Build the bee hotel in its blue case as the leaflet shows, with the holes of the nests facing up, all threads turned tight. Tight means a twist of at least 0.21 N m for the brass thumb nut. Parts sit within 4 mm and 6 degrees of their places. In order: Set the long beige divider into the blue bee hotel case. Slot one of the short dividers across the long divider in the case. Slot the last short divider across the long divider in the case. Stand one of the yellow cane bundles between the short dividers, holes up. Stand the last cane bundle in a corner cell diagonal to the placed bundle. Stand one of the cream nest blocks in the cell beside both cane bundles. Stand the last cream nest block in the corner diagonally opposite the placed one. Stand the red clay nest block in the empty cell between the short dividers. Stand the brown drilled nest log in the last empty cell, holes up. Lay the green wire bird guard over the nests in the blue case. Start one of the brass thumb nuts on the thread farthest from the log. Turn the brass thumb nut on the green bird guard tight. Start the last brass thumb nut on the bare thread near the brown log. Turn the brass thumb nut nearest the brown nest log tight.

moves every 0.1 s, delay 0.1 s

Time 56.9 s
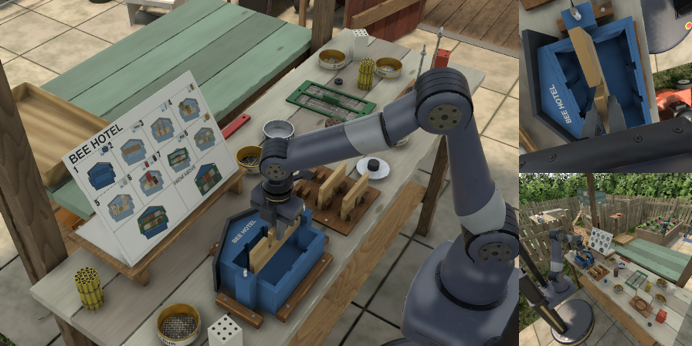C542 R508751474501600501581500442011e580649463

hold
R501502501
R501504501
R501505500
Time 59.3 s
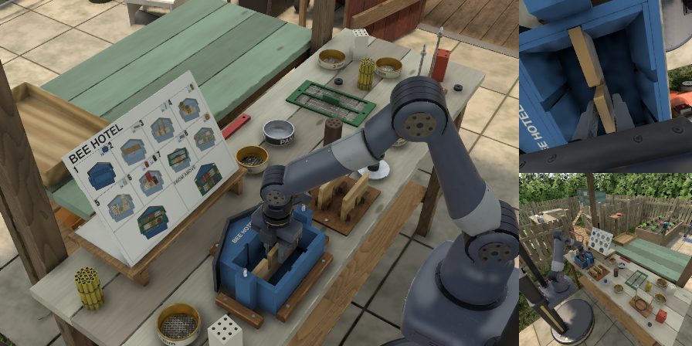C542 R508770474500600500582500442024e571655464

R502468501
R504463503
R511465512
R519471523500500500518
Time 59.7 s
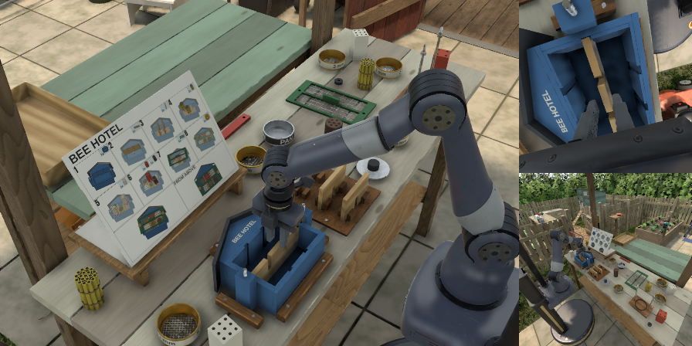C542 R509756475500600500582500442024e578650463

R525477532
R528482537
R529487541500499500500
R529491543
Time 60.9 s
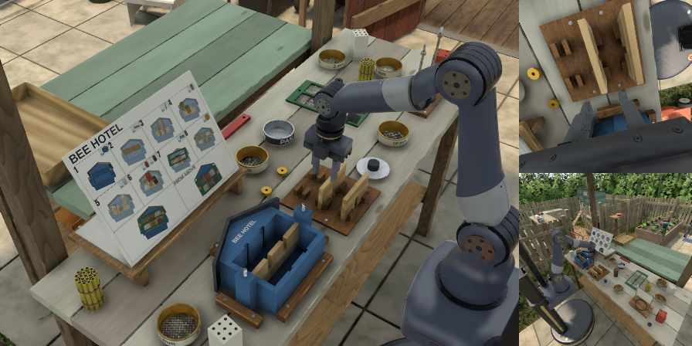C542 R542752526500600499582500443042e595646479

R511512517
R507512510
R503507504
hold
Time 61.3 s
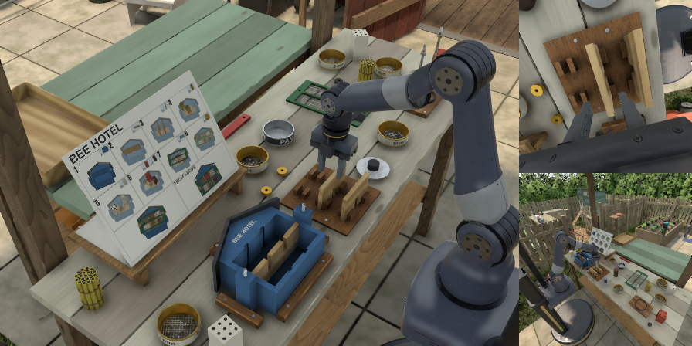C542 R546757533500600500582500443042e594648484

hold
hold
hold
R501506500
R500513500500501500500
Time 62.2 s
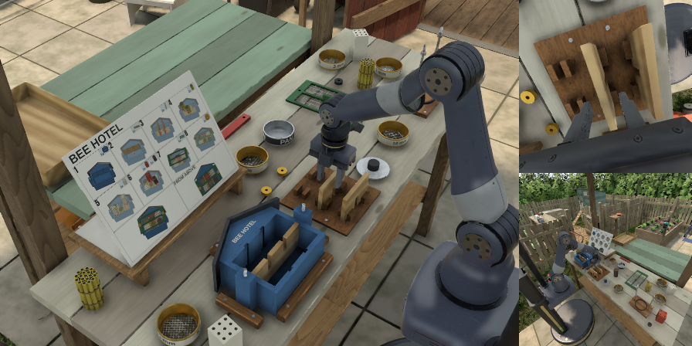C542 R546766533500600500582500442042e591650488

R500511500
R500508499
R501504499
hold
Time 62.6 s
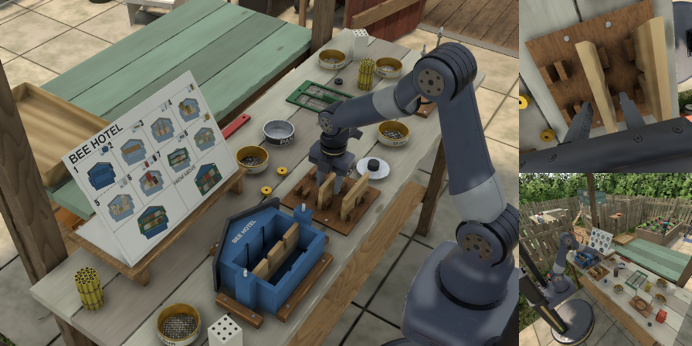C542 R545771533500600500582500442042e588652490

hold
R501499500500501500464
hold
hold
hold
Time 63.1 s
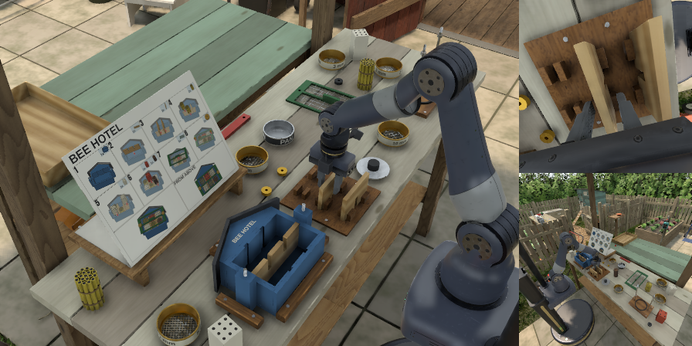C542 R546771533500600500581500442032e588652490

hold
hold
hold
hold
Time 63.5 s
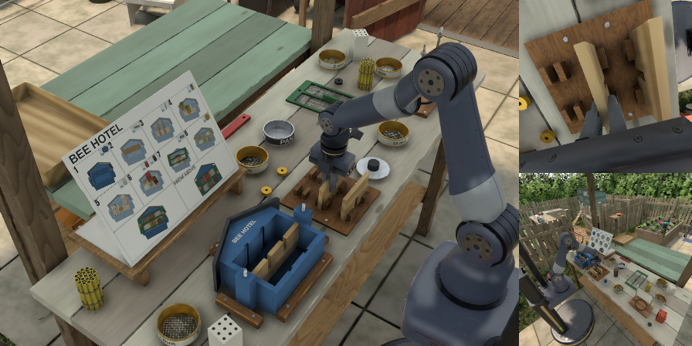C542 R546771533500600500581500442011e588652490

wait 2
R500488500
R500475499500499500500
R500464497500496500500
R498458495500493500500
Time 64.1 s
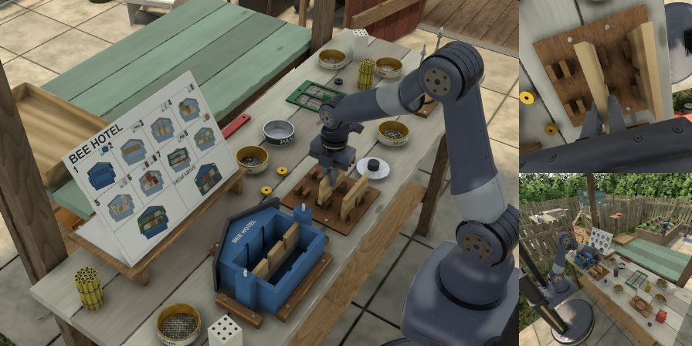C542 R546764532500600500582500443011e590650488

R494458488500488500500
R491462480500484500500
R488467476500482500500
R487473475500481500500
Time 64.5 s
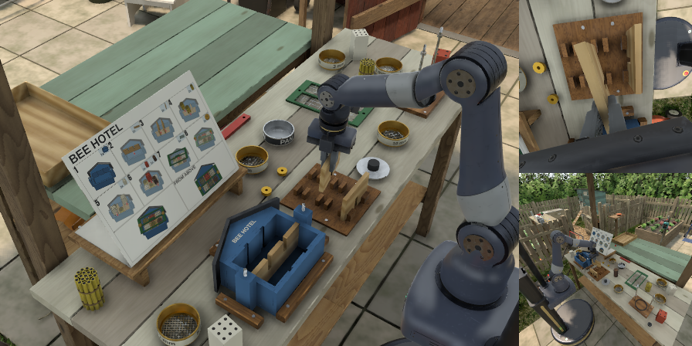C542 R542746526500600500592500460011e597645479

R486478474500481500500
R485480474500482500500
R484482474499482500500
R483484475499482500500
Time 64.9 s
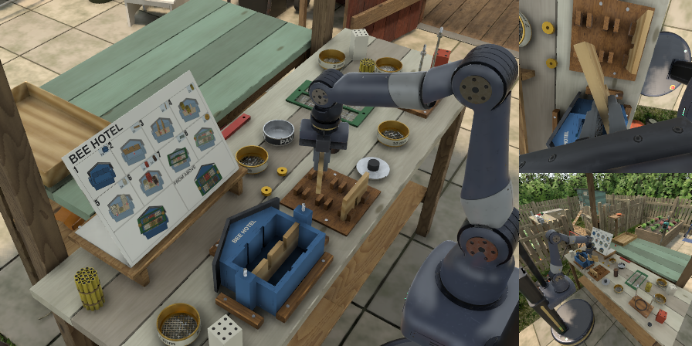C542 R535737514500600501599500488011e600643472

R481488475500481500500
R480493476500481501500
R483499474499482501500
R486502472499482500500
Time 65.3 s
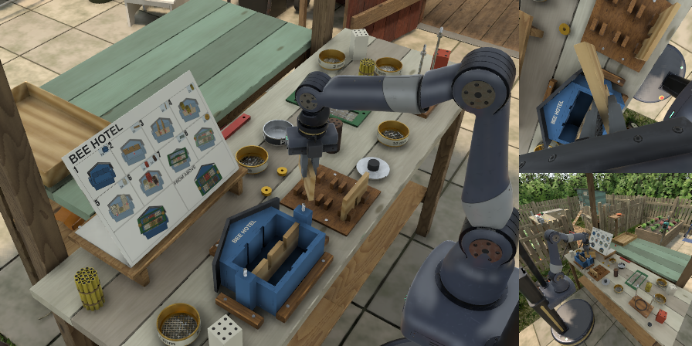C542 R527732504500600500599500517011e598643469

R487501470500482500500
R487500469500482500500
R486502469500482500500
R485505470500482501500
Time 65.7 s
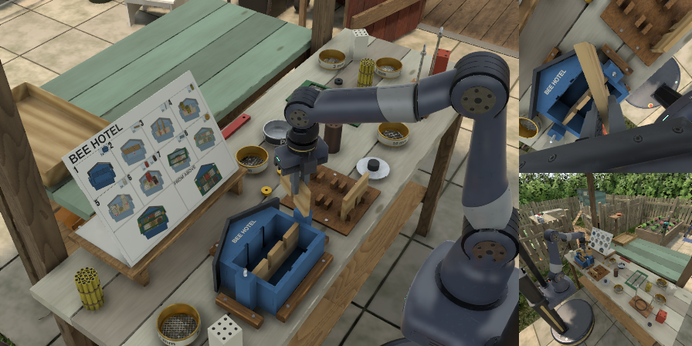C542 R520733490500600500590500543011e596643466

R485507469500482501500
R485509468499481500500
R485513468499482500500
R486516470500484500500
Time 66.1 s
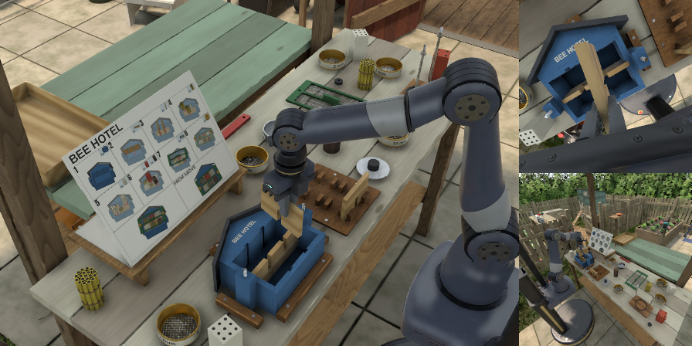C542 R513737476500600500574500567011e591644463

R488517473500485500500
R490518479500488501500
R494517487499493501500
R498514493
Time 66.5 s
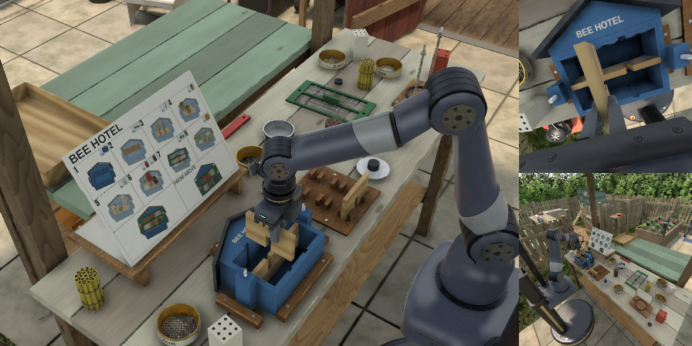C542 R508745465500600500559500581011e584647460

R500509498
R501502500500500500500
hold
hold
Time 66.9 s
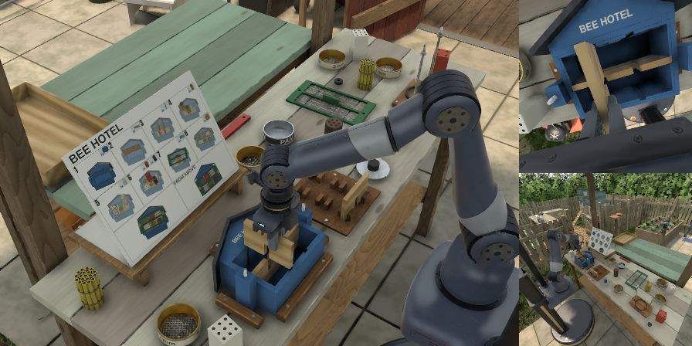C542 R507749464500600500558500581011e581648459

hold
hold
R501499501
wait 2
R501500501
R501500501501500500500
R501501501502500500500
R500503501
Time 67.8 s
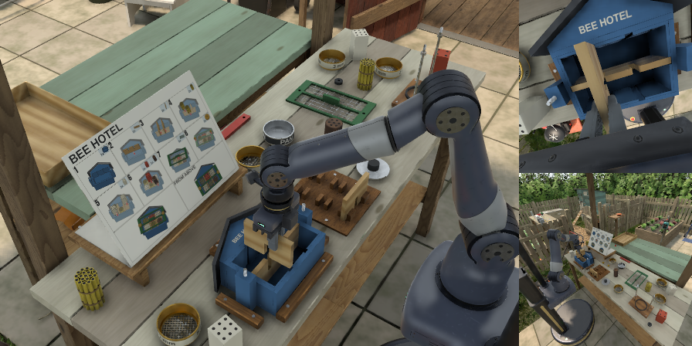C542 R507749464500600501558499581011e581648459

R501505501
R501505501
R501505501
R501504501
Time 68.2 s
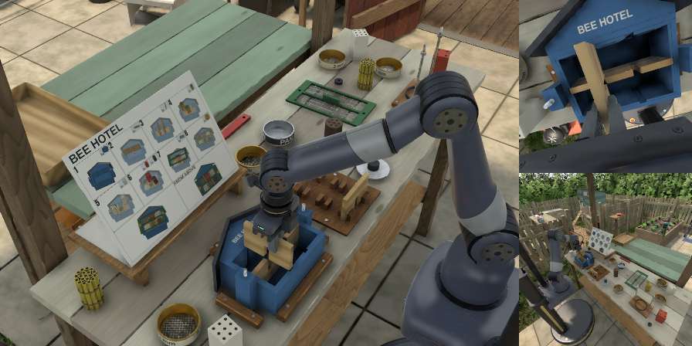C542 R507751464500600501558499581011e580649459

R501499501
hold
hold
hold
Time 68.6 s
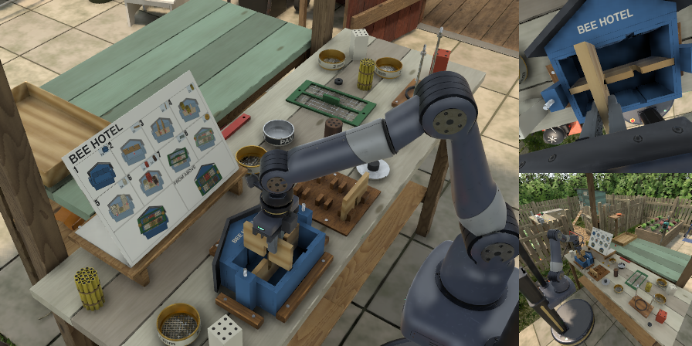C542 R507751464500600501558499581011e580649459

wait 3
R502498500
R502496500
R502495500
R501498500
R500502500
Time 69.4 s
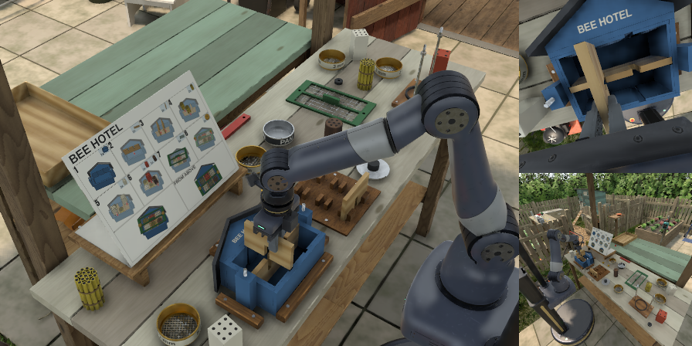C542 R507750464500600501558499581011e581649459

R501504500
R501505500
hold
R501501501
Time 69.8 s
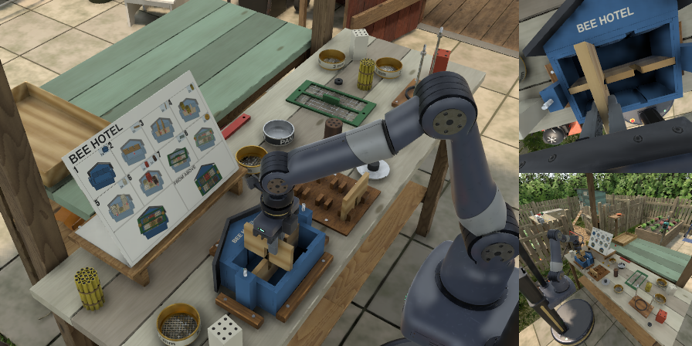C542 R507752464500600501558499581011e580649459

hold
hold
R501504500
R501511501
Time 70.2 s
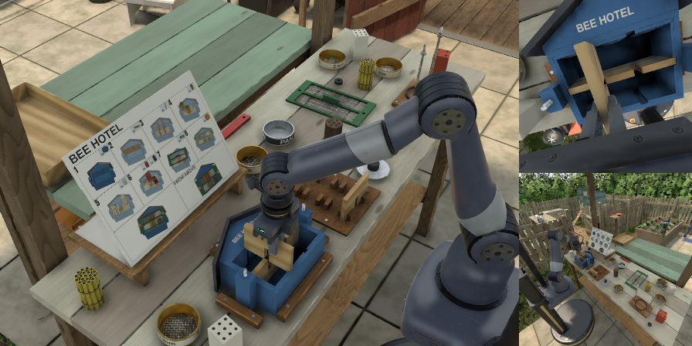C542 R507753464500600501558499581011e580649459

R501517501
R501520501
R501521500
R500522500
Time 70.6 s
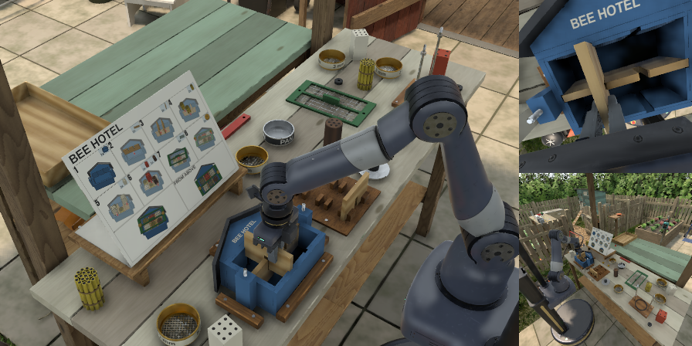C542 R507761464500600501558499581011e576651459

R500519501
R501516501
R501512501500500500500
R501508500
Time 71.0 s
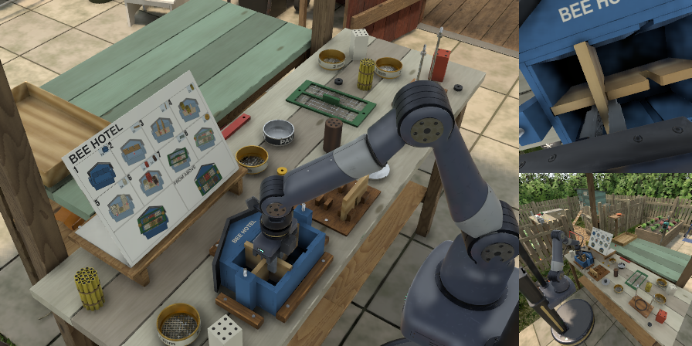C542 R507769464500600501558499581011e572654459

hold
hold
R501500501
hold
R501500501500500500513
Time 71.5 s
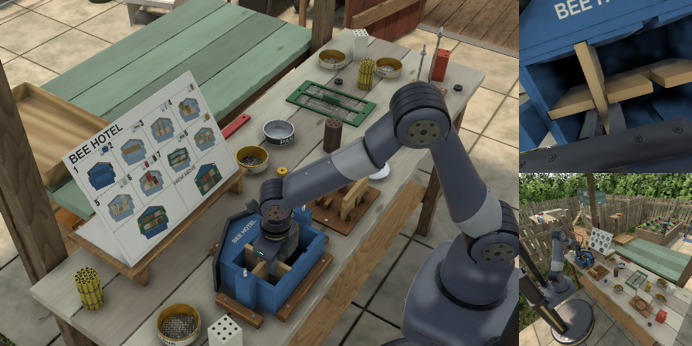C542 R507770464501600501558499581011e570655459

hold
hold
R501499500
R501497500
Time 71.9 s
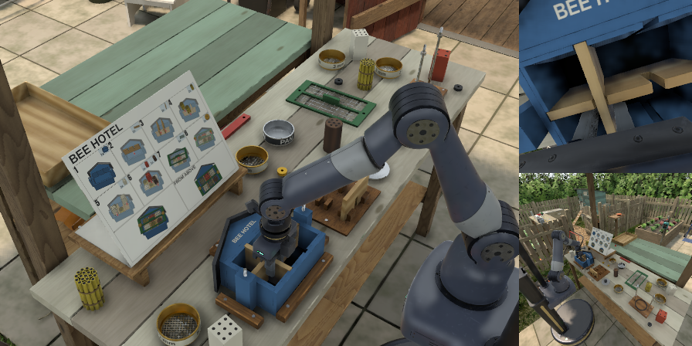C542 R507771464501600501558499581024e570655460

R501487500
R501476501
R503465502500502500500
R505459504500504500500
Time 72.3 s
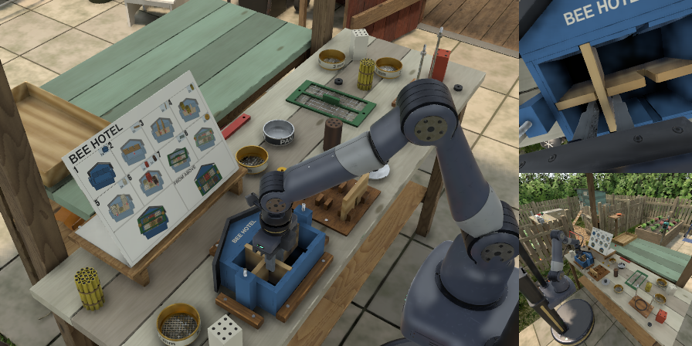C542 R507763464501600501558499581024e573653459

R512462511500510500500
R519469519500516500518
R523477523500518500500
R523483525500518500500
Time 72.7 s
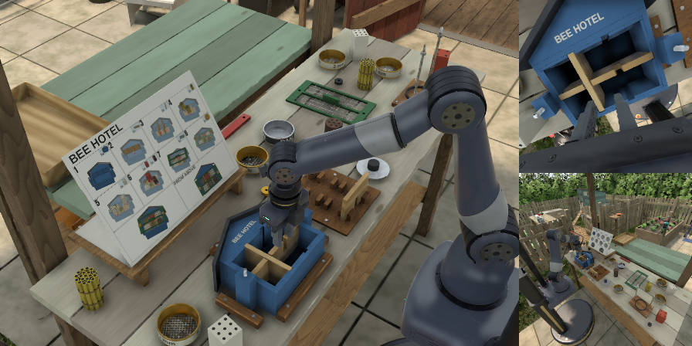C542 R513748470500600501572499569034e584647460

R523488525500519500500
R522492524500519500500
R521496524500519500500
R521500524500519500500
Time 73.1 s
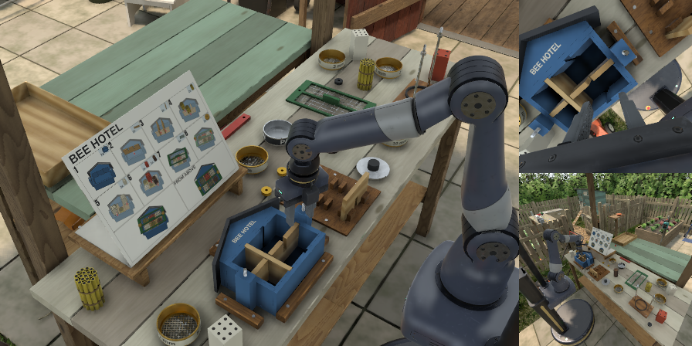C542 R523744481500600501589499546042e594644463

R522502523500518500500
R523501522500518500500
R522501521500519500500
R521501522500519500500
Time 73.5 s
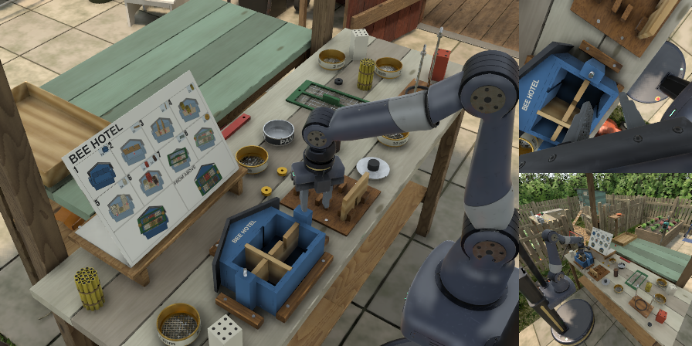C542 R532744491500600500598500519042e600642465

R520503523500518500500
R520505524500518500500
R520506525500519500500
R520506525500519500500
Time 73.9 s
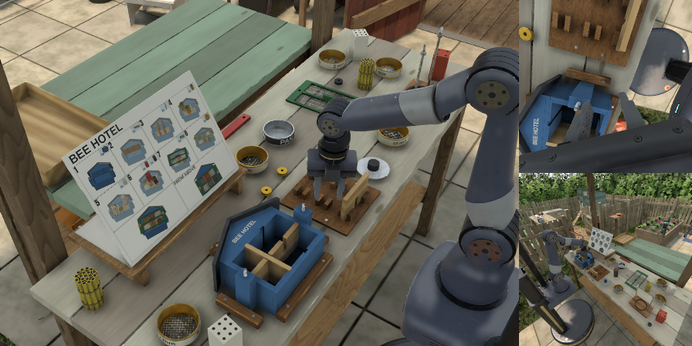C542 R541746501500600500600500490042e603641466

R521507525500518500500
R523508525501518500500
R524509525501518499500
R522509524500517500500
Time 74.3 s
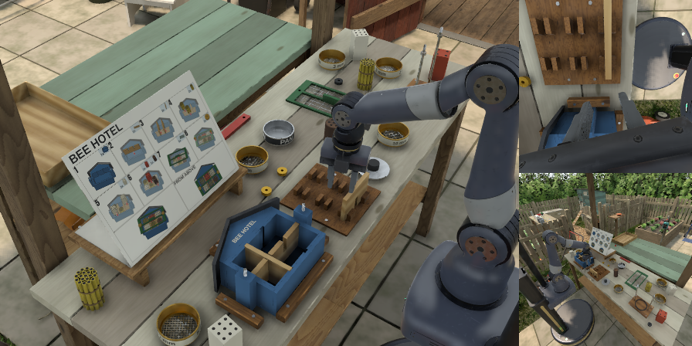C542 R551749512500600500593500463042e605641469

R520511522500515500500
R518512519501512500500
R513514514501507500500
R508513509500503500500
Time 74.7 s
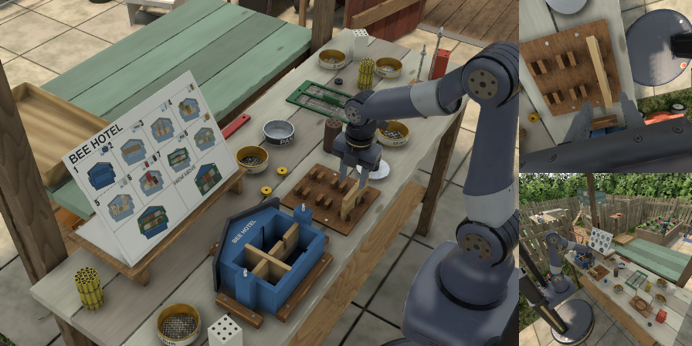C542 R559755521500600500583500444042e605642473

R504508504
hold
hold
hold
hold
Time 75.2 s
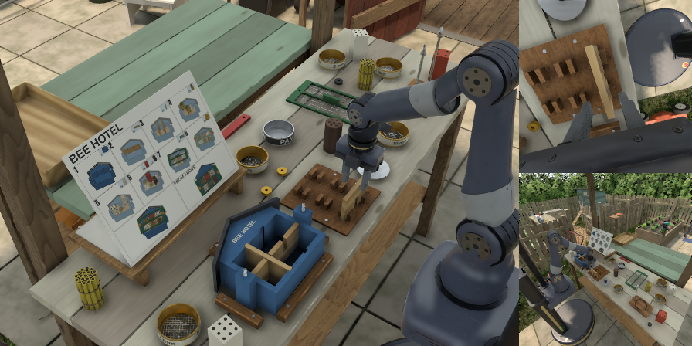C542 R560758522500600500582500443042e604643476

hold
R500500499
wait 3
R500506500500501500500
R499513500
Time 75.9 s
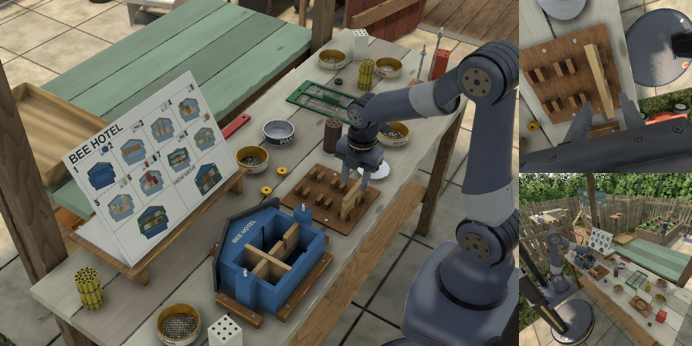C542 R560758522500600500582500443042e604643476

R499519501500501500500
R500521501
R500519501
R501515500
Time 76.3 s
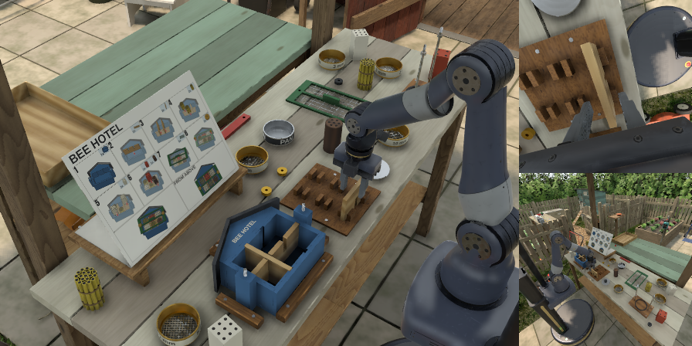C542 R560765522500600500581500442042e600645480

R501511500
R501508500
R500504500
hold
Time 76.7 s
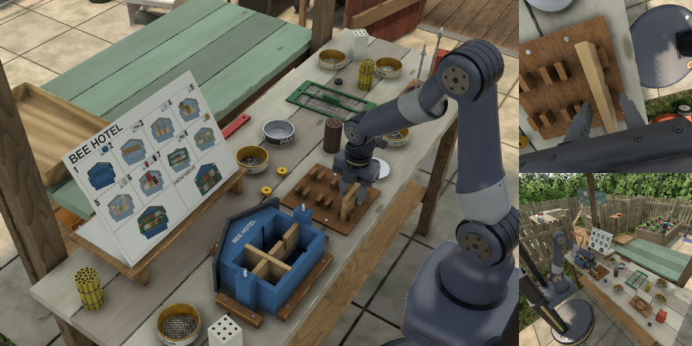C542 R560771522500600500581500442042e597646483

hold
R501499500500500500464
hold
hold
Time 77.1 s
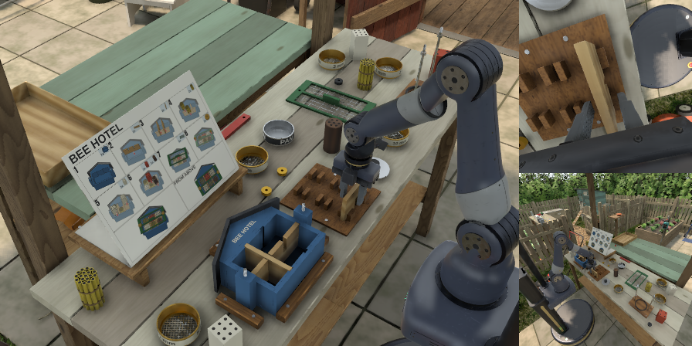C542 R560771522500600500581500442035e597647483

hold
hold
hold
hold
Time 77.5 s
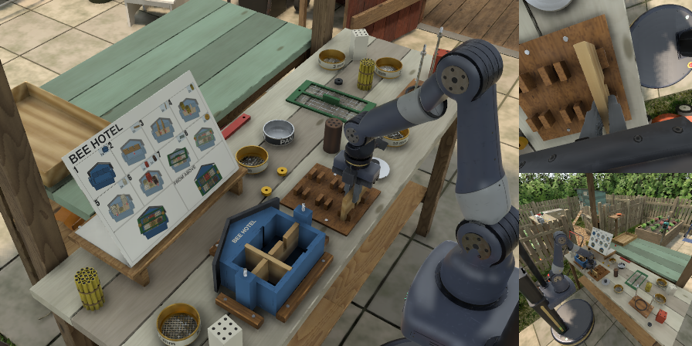C542 R560771522500600500581500442012e597646483

hold
R500489499
R500476499
R499466497500497500500
R496462494500493500500
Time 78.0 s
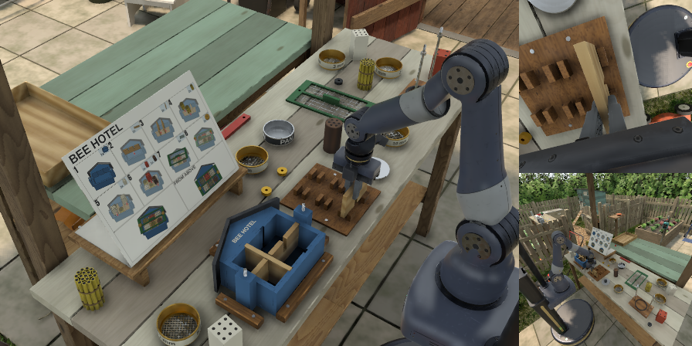C542 R560766522500600500581500442011e599645480

R491464488500488500500
R487471483500483500500
R485478480500481500500
R484481480500482500500
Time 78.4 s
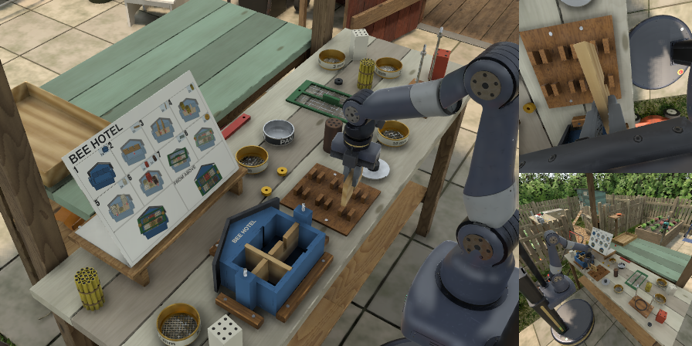C542 R556751517500600500590500457011e606642471

R484484480500482500500
R484486480499481500500
R484488480499482500500
R483490481500482500500
